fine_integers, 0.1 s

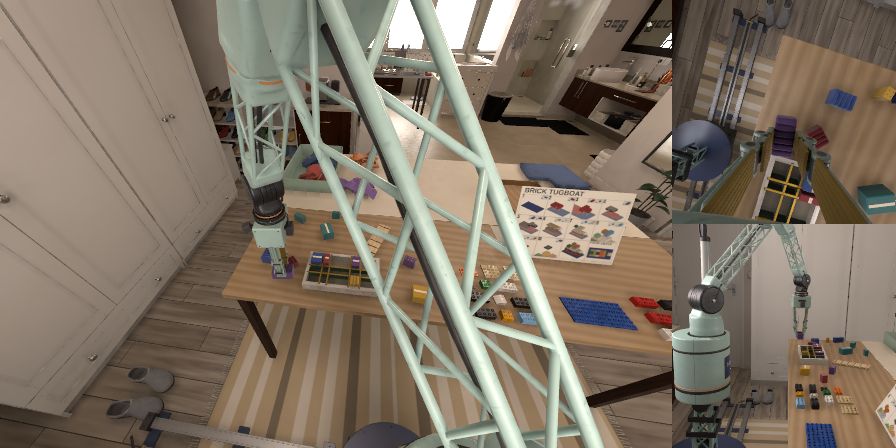R 537 479 119, 0 2 -100, 99 16 1, 39. Base. Camera 63 221 783, 73 10 -67, 13 -99 0
53700,47919,11865,-20331,-23825,-242,3872,0,0,0

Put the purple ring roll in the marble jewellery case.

54292,42702,11858,-20846,-23519,3,2906,-1,-2,1
